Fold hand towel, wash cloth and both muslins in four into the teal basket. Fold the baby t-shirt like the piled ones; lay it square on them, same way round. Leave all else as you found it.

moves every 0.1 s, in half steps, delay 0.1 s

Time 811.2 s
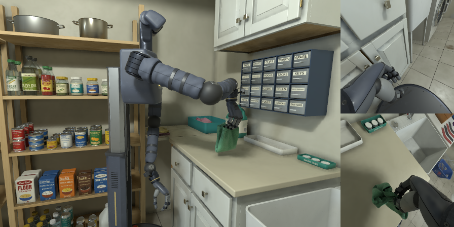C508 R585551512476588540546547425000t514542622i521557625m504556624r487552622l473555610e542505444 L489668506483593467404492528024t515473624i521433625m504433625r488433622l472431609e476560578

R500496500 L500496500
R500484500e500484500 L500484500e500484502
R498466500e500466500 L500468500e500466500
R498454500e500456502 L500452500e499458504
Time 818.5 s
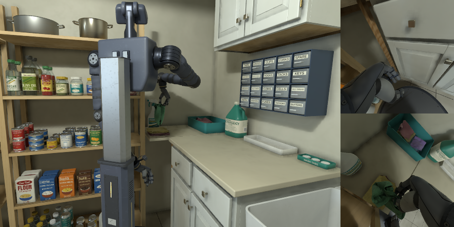C508 R485536641456588484583547529000t515542622i521557625m504556624r487552622l473555610e542490584 L471653546529593476453492412024t515473624i521433625m504433625r488433622l472431609e397544548

hold
hold
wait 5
R498500500
R490502499
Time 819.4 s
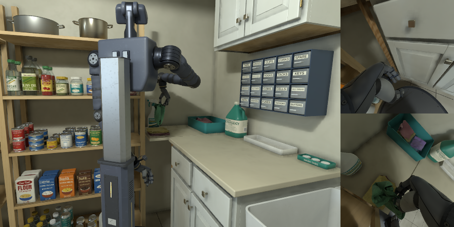C508 R485536641456588484583547529000t515542622i521557625m504556624r487552622l473555610e542490584 L471653546529593476453492412024t515473624i521433625m504433625r488433622l472431609e397544548

R479504497498498502500
R473508497
R469510498500498504500
R467512496500498504500e487498508
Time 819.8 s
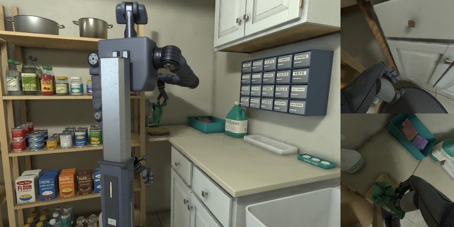C508 R480537640455588483582548530000t515542622i521557625m504556624r487552622l473555610e540491585 L471653546529593476453492412024t515473624i521433625m504433625r488433622l472431609e397544548

R469514496499498504500e489486511
R471514496499498504500e489492509
R471518496499498504500
R471520496499498504500
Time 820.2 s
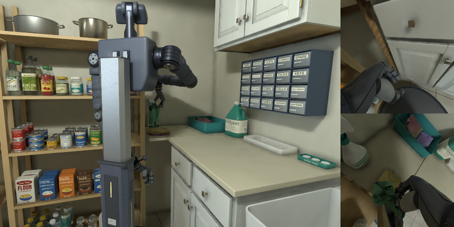C508 R474540639452586482580551531000t515542622i521557625m504556624r487552622l473555610e537490587 L471653546529593476453493412024t515473624i521433625m504433625r488433622l472431609e397544548

R473522497499496504500
R475522497499496504500
R479522497499498504500
R483522496499498504500
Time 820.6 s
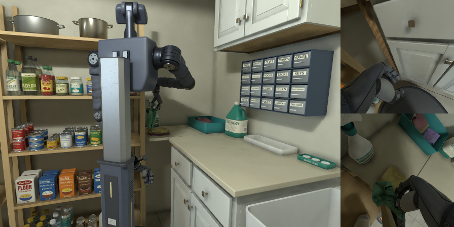C508 R468545638450584480578554532000t515542622i521557625m504556624r487552622l473555610e534493587 L471653546529593476453492412024t515473624i521433625m504433625r488433622l472431609e397544548

R485520496499498504500
R492512497
hold
R500500500
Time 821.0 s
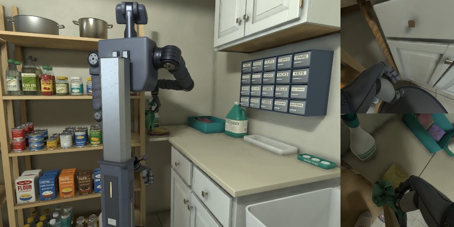C508 R465548638448583478576556532000t515542622i521557625m504556624r487552622l473555610e532495587 L471653546529593476453492412024t515473624i521433625m504433625r488433622l472431609e397544548

hold
hold
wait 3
R498508498
R496518497498502502500
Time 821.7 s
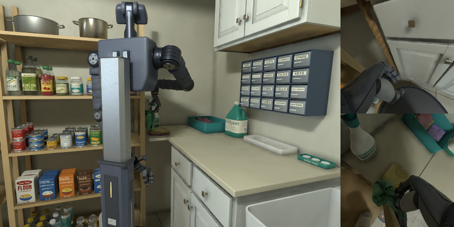C508 R465548638448583478576556532000t515542622i521557625m504556624r487552622l473555610e532495587 L471653546529593476453492412024t515473624i521433625m504433625r488433622l472431609e397544548

R495524495
R500524498500502504500
R508524501
R517522504499500504500
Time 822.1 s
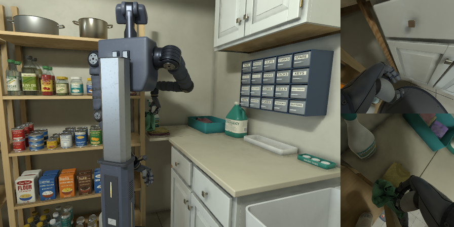C508 R465553637447582479576557531000t515542622i521557625m504556624r487552622l473555610e532498586 L471653546529593476453492412024t515473624i521433625m504433625r488433622l472431609e397544548

R521522505497500504500
R523522507499502504500
R525522509499502504500
R525520509499502504500
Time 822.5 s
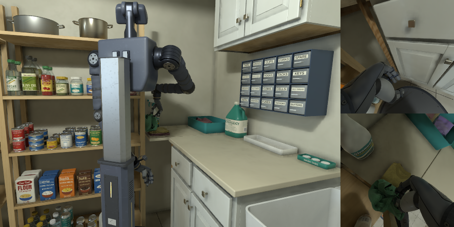C508 R469558638444580478574560530000t515542622i521557625m504556624r487552622l473555610e533500584 L471653546529593476453492412024t515473624i521433625m504433625r488433622l472431609e397544548

R525520509
R527520507498502502500
R529520508499502504500
R527520509e511500495
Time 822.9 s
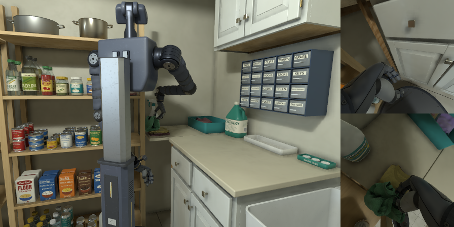C508 R474562640442578477573562528000t515542622i521557625m504556624r487552622l473555610e536501582 L471653546529593476453492412024t515473624i521433625m504433625r488433622l472431609e397544548

R525522507498500502500
R523522507
R523524507500502502500
R521522507
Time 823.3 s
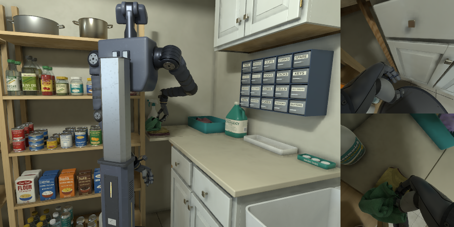C508 R480567642440577477572564527000t515542622i521557625m504556624r487552622l473555610e537502581 L471653546529593476453492412024t515473624i521433625m504433625r488433622l472431609e397544548

R519522506
R519522506
R517522504500502500500
R515520504
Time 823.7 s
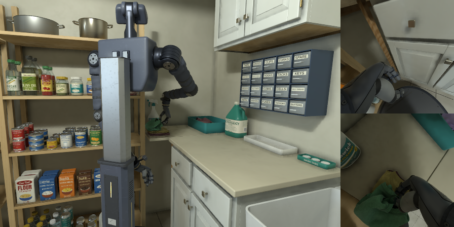C508 R484572643439576478572564527000t515542622i521557625m504556624r487552622l473555610e537504579 L471653546529593476453492412024t515473624i521433625m504433625r488433622l472431609e397544548

R515518504
R512516502
R506510501
hold
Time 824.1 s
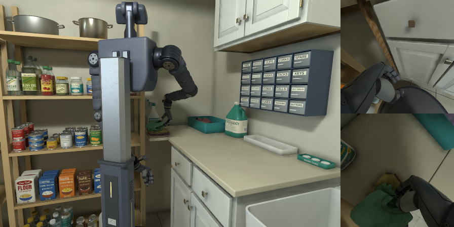C508 R487576644439576478572565526000t515542622i521557625m504556624r487552622l473555610e537505579 L471653546529593476453492412024t515473624i521433625m504433625r488433622l472431609e397544548

hold
R500500500
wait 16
R506502503
R513504504
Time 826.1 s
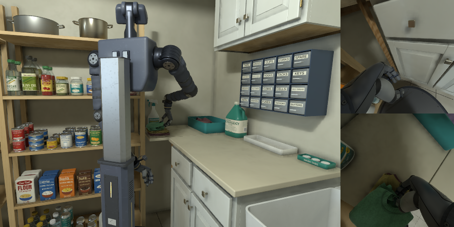C508 R488577644439576478572564526000t515542622i521557625m504556624r487552622l473555610e537505579 L471653546529593476453492412024t515473624i521433625m504433625r488433622l472431609e397544548

R513504504
R513504504
R515506504
R515506504
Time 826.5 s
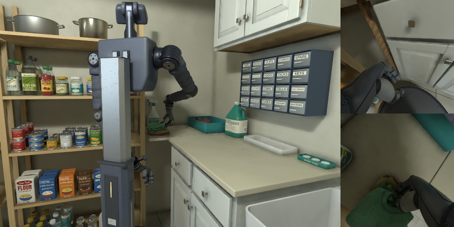C508 R491578645439576478572565526000t515542622i521557625m504556624r487552622l473555610e537505579 L471653546529593476453492412024t515473624i521433625m504433625r488433622l472431609e397544548

R513506504
R513506504
hold
hold
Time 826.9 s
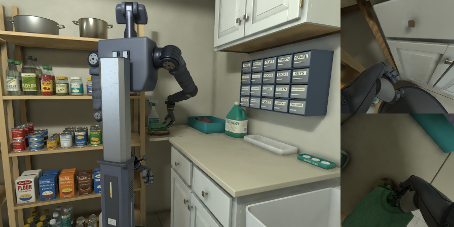C508 R493579646439576478572565526000t515542622i521557625m504556624r487552622l473555610e537505579 L471653546529593476453492412024t515473624i521433625m504433625r488433622l472431609e397544548

R500500500
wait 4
R498498500
R498496500t501504498i500496498m500501500r500503500l499502500
R498496500t500493501i500504500m500508501r500511500l500506500
R498496498t500482502i500512500m500513501r500516500l500512500
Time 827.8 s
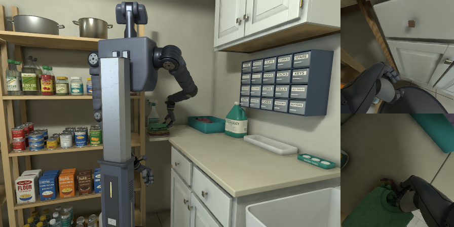C508 R493579647439576478572565526000t515542622i521557625m504556624r487553622l472555610e537505579 L471653546529593476453492412024t515473624i521433625m504433625r488433622l472431609e397544548

R498496498t500480503i500514501m500514501r501511499l500516500
R500496500t500486501r500509500
R500496500i500504500r500506500l500508499
Rm500503501
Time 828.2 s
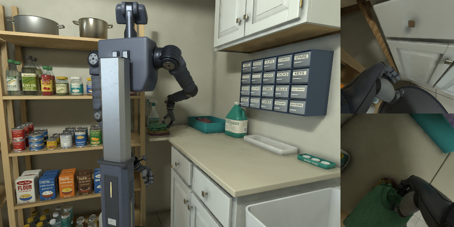C508 R493578646439576478572564526032t515524625i521571626m504570625r488568621l472571610e537505579 L471653546529593476453493412024t515473624i521433625m504433625r488433622l472431609e397544548

R506498501
R513500504m500501500
R519500506
R519498506m500499499
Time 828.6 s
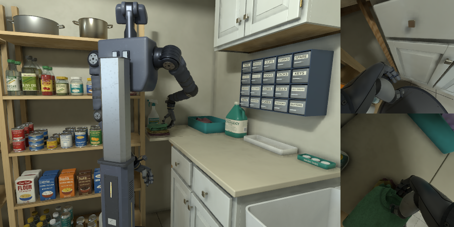C508 R494577647439576478572564526035t515522624i521571625m504572626r487572622l472575609e538504579 L471653546529593476453492412024t515473624i521433625m504433625r488433622l472431609e397544548

R521498505500500498500m500499500
R521498505
R523496507501500496500
R523492507503502494500
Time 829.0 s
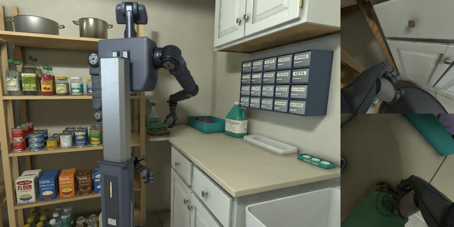C508 R499577648440577478572564526035t515522624i521571625m504572625r487572622l472575609e539504579 L471653546529593476453492412024t515473624i521433625m504433625r488433622l472431609e397544548

R521490507503502492500
R521490507503500492500e509484505
R519488506503500492500
R515486504503500490500
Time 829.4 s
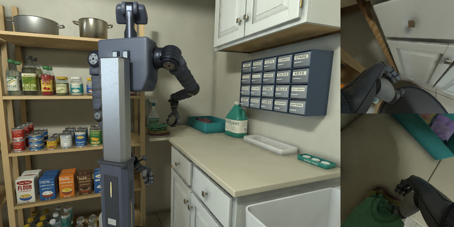C508 R504575650444581480576559527035t515522624i521571625m504571625r487572622l472575609e540501579 L471653546529593476453492412024t515473624i521433625m504433625r488433622l472431609e397544548

R510482503503500490500
R508478503505500489500
R508478501503500492500
R506478499503500492500
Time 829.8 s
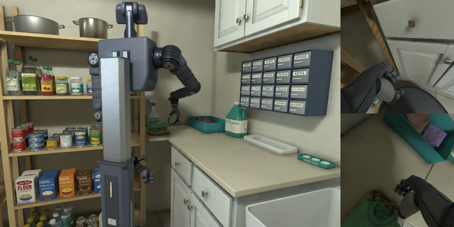C508 R507572651450585483580553528035t515522624i521571625m504571625r487572622l472575609e542499579 L471653546529593476453492412024t515473624i521433625m504433625r488433622l472431609e397544548

R504478501503500492500
R502482500503500494500
R500488500501500496500
hold
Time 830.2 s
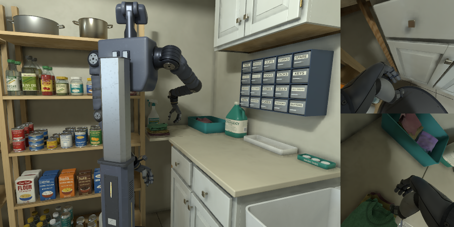C508 R508567651455588485583547529035t515522624i521571625m504571625r487572622l472575609e544497580 L471653546529593476453492412024t515473624i521433625m504433625r488433622l472431609e397544548

R500500500
hold
Ri500501500
Rt515508501i500511501m500505501r500501500
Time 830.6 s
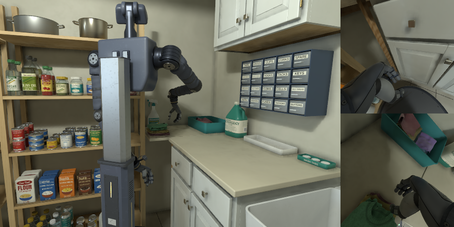C508 R508567651456589485583546529035t515522624i521571625m504571625r487572622l472575609e544497580 L471653546529593476453492412024t515473624i521433625m504433625r488433622l472431609e397544548

Rt539525493i502533497m500527504r499512501l499504500
Rt550545478i504553486m500548499r498533500l495517497
Rt536558462i505556474m501562485r496558486l491533489
Rt502560455i503535478m501548479r496555477l491536483
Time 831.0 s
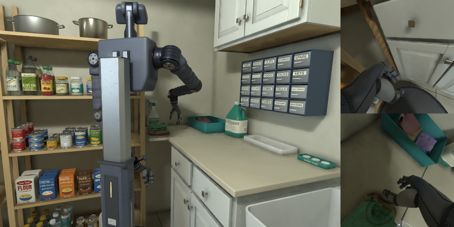C508 R508567651456589485583547529044t563553612i524616618m504609628r486596623l469586608e544497580 L471653546529593476453492412024t515473624i521433625m504433625r488433622l472431609e397544548

Rt489539469i502517485m501527483r497536478l494525485
Rt488519484m500511491l497516487
Rt493506496i501504496m500508492r500505494
R498498500500498500500t496503499i500502498m500506494l499505495
